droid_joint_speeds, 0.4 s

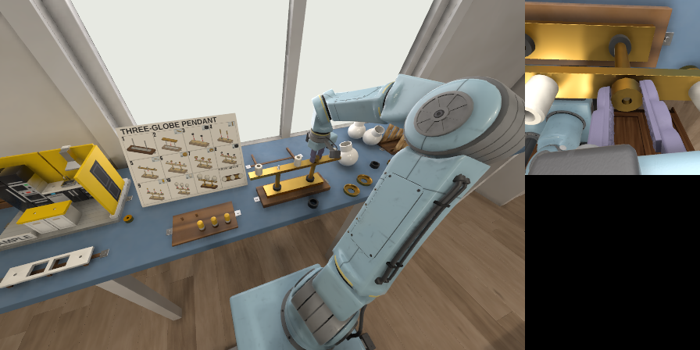R joints 75 24 65 106 -46 78 -37, 451 -187 1018, 0 0 -100, 25 -97 0, 25. Torso joints 437. Base. Camera 18 158 1429, 69 -23 -69, -32 -95 0

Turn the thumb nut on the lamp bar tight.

[-0.35, -0.10, -0.48, -0.09, 0.22, -0.05, 1.83, 0.89, -0.001, 0.000, 0.000, 0.000]
